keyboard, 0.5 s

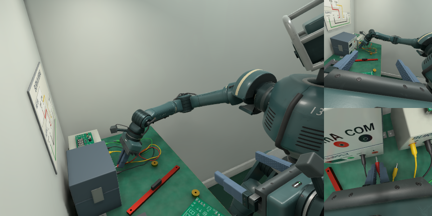R -179 536 601, -44 87 -23, -46 0 89, 10. L 164 287 305, -45 21 87, 88 -3 47, 110. Base. Camera 586, -1 43 90, 100 2 0

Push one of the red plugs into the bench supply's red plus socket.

R> a10 r1 s6 x10
